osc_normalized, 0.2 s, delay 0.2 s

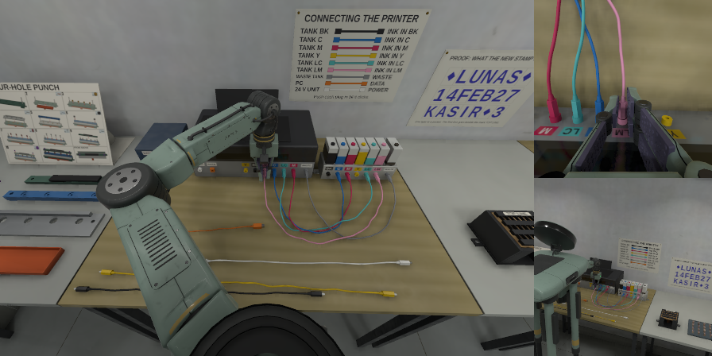R 773 8 57, 0 0 -100, 0 100 0, 11. Base. Head 0 45. Camera 237 0 573, 71 0 -71, 0 -100 0

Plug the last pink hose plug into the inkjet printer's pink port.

[0.001, -0.002, -0.003, 0.000, 0.000, 0.000, 0.61, 0.000, 0.000, 0.000, 0.000, 0.000]
